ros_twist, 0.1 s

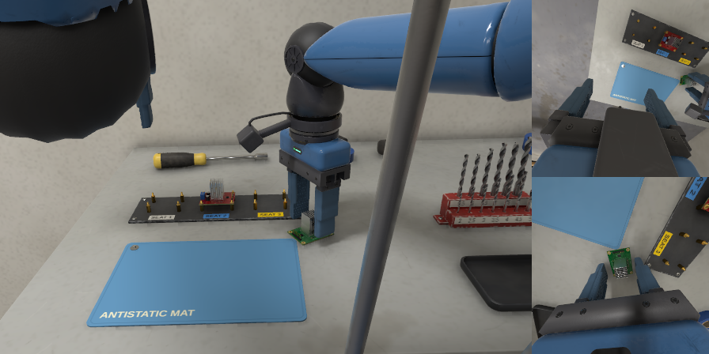R 458 34 849, 0 0 -100, 92 39 0, 50. L 472 296 1007, 0 0 -100, 0 -100 0, 94. Camera -41 159 1150, 90 -11 -42, -13 -99 -2

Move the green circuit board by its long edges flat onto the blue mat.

right_twist: {linear: {x: 0.001, y: -0.001, z: -0.043}, angular: {x: 0.00, y: 0.00, z: 0.00}}
right_gripper: {position: 0.050}
left_twist: {linear: {x: 0.000, y: 0.000, z: 0.000}, angular: {x: 0.00, y: 0.00, z: 0.00}}
left_gripper: {position: 0.094}
